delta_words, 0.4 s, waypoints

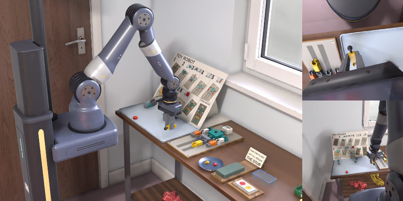R 83 973 1893, 0 100 0, -68 0 73, 19. Base. Camera 1032, 0 41 91, 100 0 0

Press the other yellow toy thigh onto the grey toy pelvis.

R right 29 up 15 near 16 ccw 27 close 19 B500500500
